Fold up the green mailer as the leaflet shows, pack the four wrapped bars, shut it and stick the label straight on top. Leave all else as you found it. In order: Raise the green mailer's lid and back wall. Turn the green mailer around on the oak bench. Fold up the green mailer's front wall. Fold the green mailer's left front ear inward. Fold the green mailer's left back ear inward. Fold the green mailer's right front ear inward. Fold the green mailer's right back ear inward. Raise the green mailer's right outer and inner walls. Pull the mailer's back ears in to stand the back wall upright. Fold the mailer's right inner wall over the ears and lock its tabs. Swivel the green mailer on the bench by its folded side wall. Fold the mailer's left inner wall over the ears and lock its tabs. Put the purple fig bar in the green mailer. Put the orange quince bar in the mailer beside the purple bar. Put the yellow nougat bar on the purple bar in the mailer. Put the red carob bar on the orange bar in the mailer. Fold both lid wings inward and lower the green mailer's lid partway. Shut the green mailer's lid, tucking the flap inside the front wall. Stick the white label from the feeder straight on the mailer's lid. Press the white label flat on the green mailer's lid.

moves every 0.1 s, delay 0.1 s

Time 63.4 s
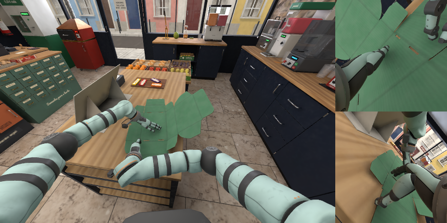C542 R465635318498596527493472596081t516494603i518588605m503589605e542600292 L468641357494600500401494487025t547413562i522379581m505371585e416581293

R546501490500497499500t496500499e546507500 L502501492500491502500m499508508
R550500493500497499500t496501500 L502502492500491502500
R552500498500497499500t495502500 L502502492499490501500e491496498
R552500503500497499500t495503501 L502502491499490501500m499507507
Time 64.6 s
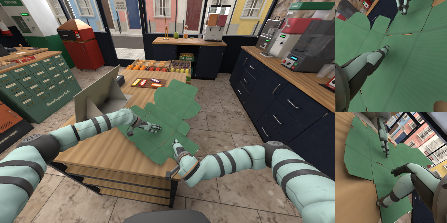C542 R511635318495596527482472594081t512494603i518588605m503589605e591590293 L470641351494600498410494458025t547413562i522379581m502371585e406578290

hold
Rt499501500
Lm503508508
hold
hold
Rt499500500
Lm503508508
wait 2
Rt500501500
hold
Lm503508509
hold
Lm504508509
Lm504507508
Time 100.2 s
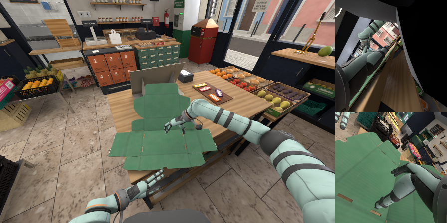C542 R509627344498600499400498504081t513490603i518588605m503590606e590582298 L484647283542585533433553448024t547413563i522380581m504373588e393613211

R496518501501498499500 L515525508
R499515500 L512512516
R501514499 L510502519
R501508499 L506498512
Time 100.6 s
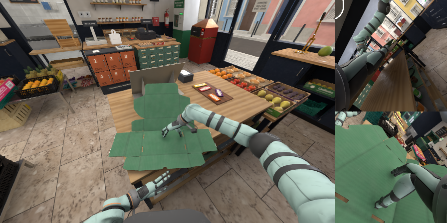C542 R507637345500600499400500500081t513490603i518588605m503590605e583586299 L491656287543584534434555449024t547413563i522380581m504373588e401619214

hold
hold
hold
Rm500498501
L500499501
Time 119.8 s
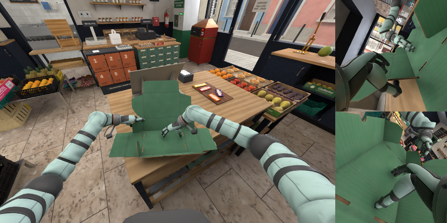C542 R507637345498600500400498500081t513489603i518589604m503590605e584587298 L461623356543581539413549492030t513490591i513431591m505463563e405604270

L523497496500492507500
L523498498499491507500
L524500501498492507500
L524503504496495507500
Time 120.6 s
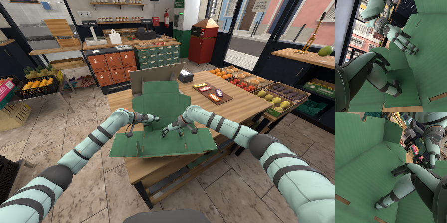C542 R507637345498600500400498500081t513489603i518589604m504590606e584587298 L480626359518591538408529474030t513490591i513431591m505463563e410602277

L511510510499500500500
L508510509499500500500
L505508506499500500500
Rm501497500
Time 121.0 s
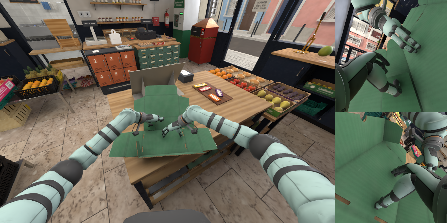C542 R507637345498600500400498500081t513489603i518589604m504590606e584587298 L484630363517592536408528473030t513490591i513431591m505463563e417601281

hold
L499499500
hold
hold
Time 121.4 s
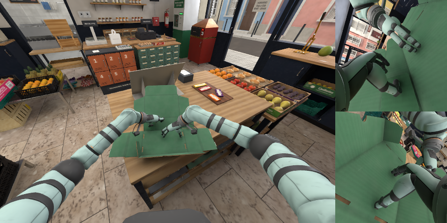C542 R507637345498600500400498500081t513489603i518589604m504590605e584587298 L485632364517592535408528473030t513490591i513431591m505463563e418601281

hold
Rm501496502
L499498499t499500499
hold
Lt499501499
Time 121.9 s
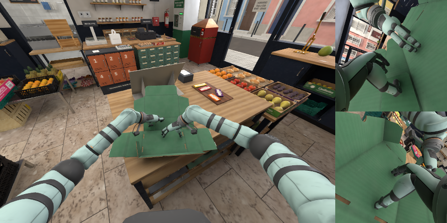C542 R507637345498600500400498500081t513489603i518589604m504590605e584587298 L484631364517592536408528473029t513489591i513431591m505463563e418601281

hold
hold
Lt500501500
hold
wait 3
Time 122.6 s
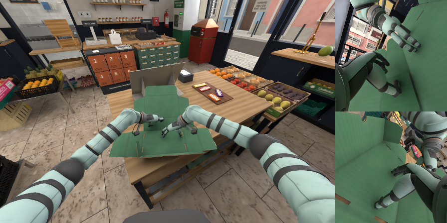C542 R507637345498600500400498500081t513489603i518589604m504590605e584587298 L484631364517592536408528473030t513490591i513431591m505463563e418601281

hold
hold
Rm501496502
hold
hold
hold
hold
Rm501496501 Lt501501500
hold
hold
hold
hold
hold
hold
Lt500500499
hold
Rm500496501 Lt499499499
hold
Lt499500500
hold
Rm501496501
hold
hold
hold
Lt500501500
hold
hold
Lt501500500
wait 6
Rm501496502
hold
Lt499500500
L499497498
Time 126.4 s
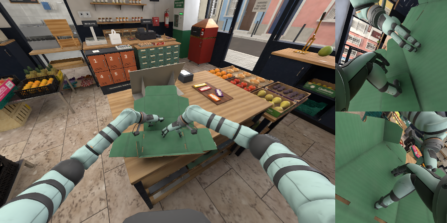C542 R507637345498600500400498500081t513489603i518589604m503590605e584587298 L484631364517592536408528473030t513490591i513431591m505463563e418601281

L492487490501500500500
L484476480503500499500
Rm501495501 L474472477504502495500
L465472479504504490500
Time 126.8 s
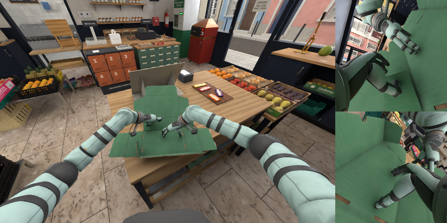C542 R507637345498600500400498500081t513489603i518589604m504590605e583587298 L481626359518591538408529473030t512490591i513431591m505463563e412602278

L463471480503507488500
L465469481499509491500
L471468484487506501500
L480469488476501511500
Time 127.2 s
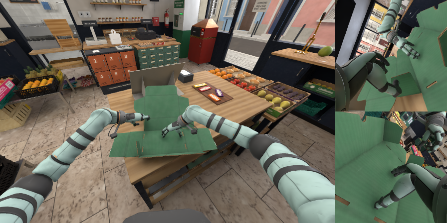C542 R507637345498600500400498500081t513489603i518589604m503589605e584587298 L466613351533586538411542483030t512490591i513431591m505463563e398600269

L492474488475500515500
Rm502497501 L504479484480501515500
L521487478487503513500
L533494475494505510500
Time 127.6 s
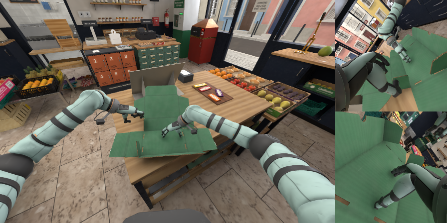C542 R507637345498600500400498500081t513489603i518589604m504589605e584587298 L461604345519598511406521474030t512490591i513431591m505463563e392580278

L524497483498504505500
hold
Rm501496502
L500499499500500500500
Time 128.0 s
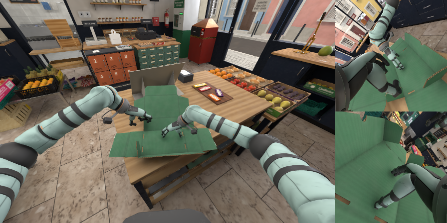C542 R507637345498600500400498500081t513489603i518589604m504590605e583587298 L470602337507600502403507478030t512490591i513431591m505463563e394577282

hold
hold
hold
hold
Li500500501
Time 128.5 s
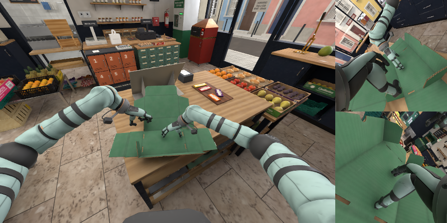C542 R507637345498600500400498500081t513489603i518589604m504590606e584587298 L470602337507600502403507478030t512490591i513431591m505463563e395577282

Lt501501503i500497505m500500504
Lt503507510i501490512m499497519
Lt500514513i502484512m499477537
Rm500496501 Lt500518509i505485507m499457537
Lt501514503i504493502m501451523
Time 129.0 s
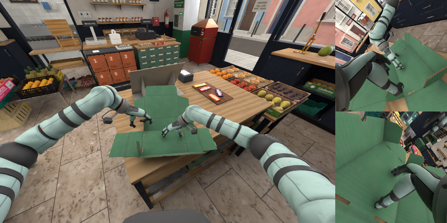C542 R507637345498600500400498500081t513489603i518589604m504590606e584587298 L470602337507600502403507478051t514500602i514417604m504455591e395577282

Lt500507500i502499501m499465507
Lt499503499i501498500m499483500
Lt498501500
Lt499501500
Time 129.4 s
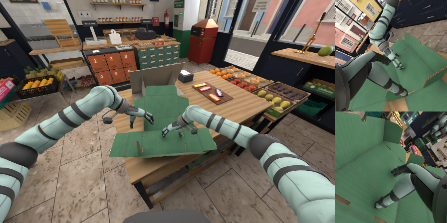C542 R507637345498600500400498500081t513489603i518589604m503589605e584587298 L470602337507600502403507478081t513510603i517412604m504412605e395577283

Lm500499500
Rm501497500
hold
Rm501497501
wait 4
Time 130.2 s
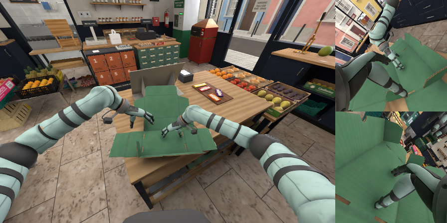C542 R507637345498600500400498500081t513489603i518589604m503590605e584587298 L470602337507600502403507478081t513511603i518411604m503410605e395577283

hold
hold
hold
hold
Rm501497502
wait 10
R505482498 L511505498500501501500
R510462498 L522512495499501502500
R516453498500501500500m500500499 L526513494499501503500
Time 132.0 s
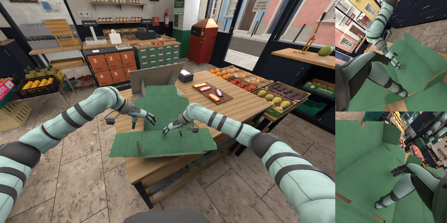C542 R509632345499600500400499500081t513489603i518589604m504587607e585586298 L474604336506600501403506479081t513511603i518411604m503410605e396577283

R522455494500503502500m499502498 L527513493500502503500
R532461488500505506500 L527513493500502502500
R542467483500508509500 L525515493500501502500
R547473480500509510500m500501500 L520520494500501502500
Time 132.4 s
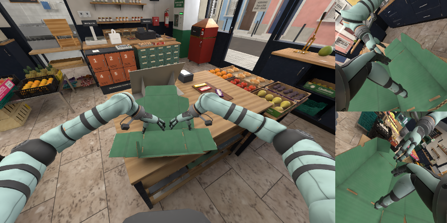C542 R517616342495600501400495505081t513489603i518589604m504589605e598577295 L484610334503600500402502481081t513511603i518411604m503410605e403580287

R549479479500509510500 L515526496
R549487477500509509500 L507533498e512523494
R549495474501509509500 L501539499
R549501472501508509500 L499535498
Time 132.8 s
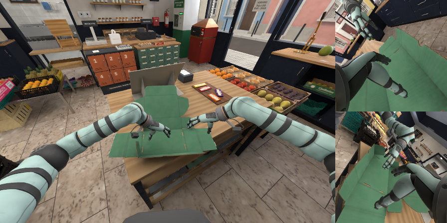C542 R540607332479598505404478520081t513489603i518589604m503590605e618573277 L490625333501600500402501482081t513511603i518411604m503410605e409587287

R546503473501507508500 L499527498501500501500
R528502483501505504500 L499521499
R509500494500502501500 L499517499
L498510500
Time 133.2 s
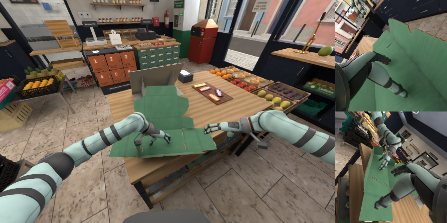C542 R556609325471595510409469528081t513489603i518589604m504590605e630570256 L490637333500600500402500482081t513511603i518411604m503410605e411594284

hold
hold
hold
Lm499501502
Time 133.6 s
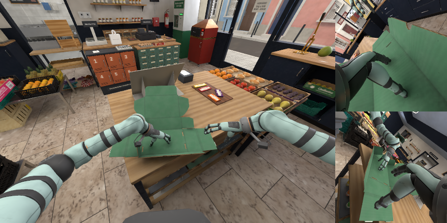C542 R556609325471595509409469528081t513489603i518589604m504590605e630570256 L490637333501600501402502482081t513511603i518411604m504410604e411596283

Lm499501502
Lm499501502
R499499500
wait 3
Rm500498500
Ri498500500m500484498
Ri497500500m500460486
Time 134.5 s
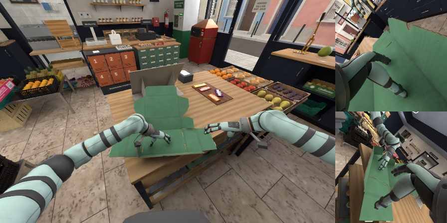C542 R556609325471595509409469528081t513489603i518589604m504589605e630570256 L490637333502600501402502482081t513511603i518411604m504410605e411596283

Ri496500500m501452466
Ri497500500m502465461 Lm498501502
Rm502485471 Lt500499500
hold
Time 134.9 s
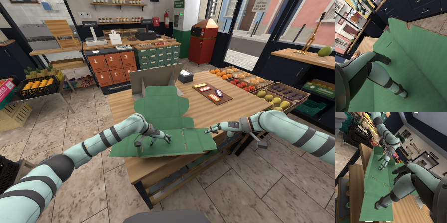C542 R556609325471595509409469528063t513489603i514589604m504540576e630570257 L490637333502600501402502482081t513511603i518411604m504410605e411596283

Rm500499496
hold
Lm498502501
hold
Lt500501500
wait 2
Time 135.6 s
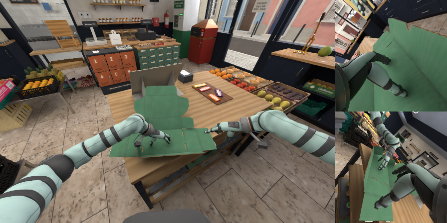C542 R556609325471595509409469528061t513489603i513589604m505537563e630570257 L490637333502600501402502482081t513511603i518411604m504410606e411596283

Lm498501500
R500504497501500500500t500508501i500496502 Lt500499500
R501516490504500500500t500512497i500491500
R501526483507500499500t499516491i499489497
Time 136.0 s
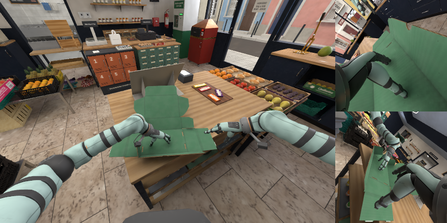C542 R556610324471595510409469528059t513491603i513588604m505537563e630571256 L490637333502600501402502482081t513511603i518411604m503410605e411596283

R501530480508500499500t499514487i499488490
R502530481509500499500t500508490i500489487
R502530482508501498500t500503500i500495499m500500499 Lm499502502
R500529482508501499500t500498500i500501499e499514478
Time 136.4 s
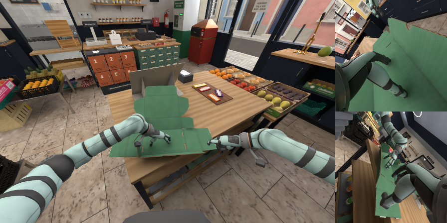C542 R557622317472594521409467524033t513509593i513572596m505537563e631577246 L490637333502600501402502482081t513511603i518411604m503410605e411596284

R497527483507500499500t500501499i500499498e497515480
R490521488505500499500t500509496i501490495m500500499 Lt500499500
R480511495t501518495i502482494m500500497
R476501504500499501500t500500499i500500498m500500501
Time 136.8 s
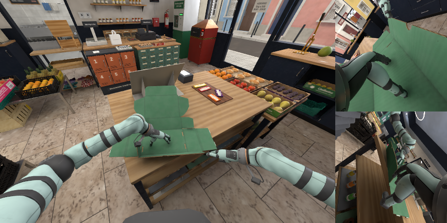C542 R555635311473591531409466522029t513510592i513568594m505537562e630584238 L490637334502600501402502482081t513511603i518411604m504410605e411596284

R483492517498497503500t500494500
R489487525497494506500m500500502 Lt500501500
R487487527495491508500
R482490526493489508500i500502500
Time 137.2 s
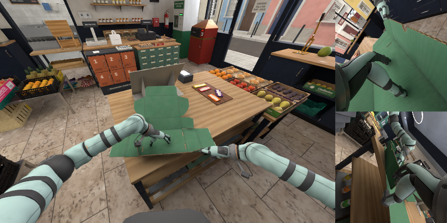C542 R547633317467590528409462518027t513512591i513567592m505536562e626589246 L490637334502600501402502482081t513510603i518411604m504410605e411596284

R478492524490487507500
R474493520487485505500
R469495513485484501500i499502500
R467498506486484495500i499503500
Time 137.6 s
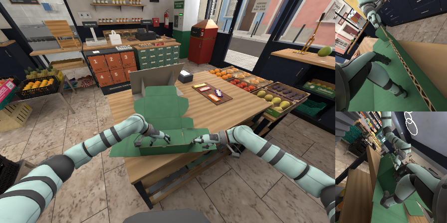C542 R539630326455589510411454508029t513510591i513567592m505536562e616594264 L490637334502600501402502482081t513511603i518411604m503411605e411596284

R467502497488486490500i499504500
R470505488491488487500 Lm498501501
R476508481493490485500 Lm498501501
R484508480496493487500
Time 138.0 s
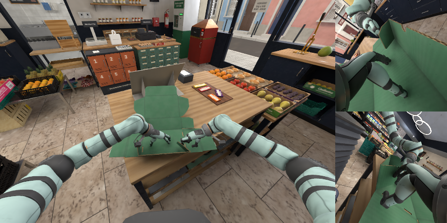C542 R524631324467592480407465494030t513510591i513569591m505537562e606592281 L490637333502600501402502482081t513511603i518411604m504410605e411596283

R493504488498496493500 Lt500499500
hold
R500499500500500500500
R505496503502503504500i500499500
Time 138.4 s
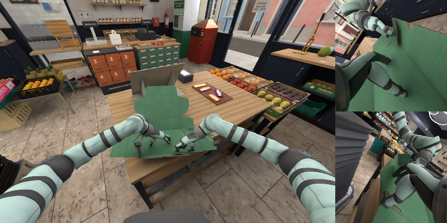C542 R521634319480594474404476488030t513510591i513570591m505537562e603590285 L490637333502600501402502482081t513510603i518411604m503410605e411596283

R518488511504508512500
R532484515509513517500
R540486512514517515500
R541489510517518510500i500499500 Lt501499500m498503501
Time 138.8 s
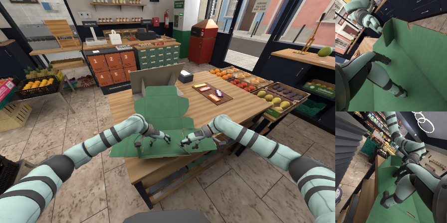C542 R528629323463592484407462497030t513510591i513569591m505537562e610592277 L490637333502600501402502482081t513510603i518411604m504409605e412596283

R537493514518516506500e522502463 Lt501498500
R528496525516511504500 Lt501498500
R514498542510503504500 Lt500497501
R505499555505496505500 Lt500497501m499502502
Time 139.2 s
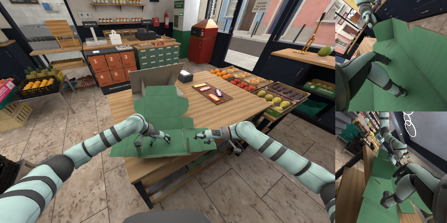C542 R542626332453587516413451506030t513510591i513568591m505537562e618593263 L490637333502600501402502482081t513509603i518411604m503410605e411596284

R502499561503494505500
R501498557503494505500 Lt500497501m499502502
R500498545503495504500e454496543
R500498535503497502500e456493537 Lt500498500
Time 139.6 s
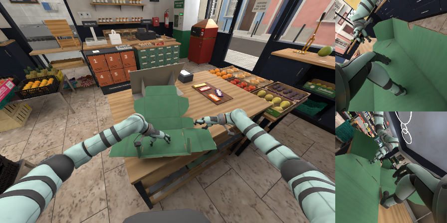C542 R544626354445582517417445498030t513510591i513568591m505537562e602595282 L490637333502600501402502482081t514507603i518411604m504410605e411596283

R501498532502497502500e453479540
R499498523e461475534 Lt499499499
Lt499499500
R499499501501500499500
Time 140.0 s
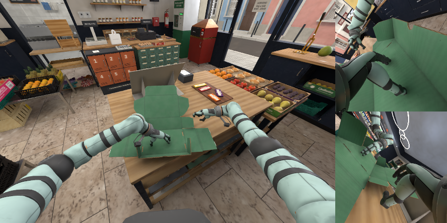C542 R544625370439578516421440491030t513510591i513568591m505537562e583588298 L490637333502600501402502482081t514506603i518411604m504410605e411596283

Lm498503501
hold
hold
hold
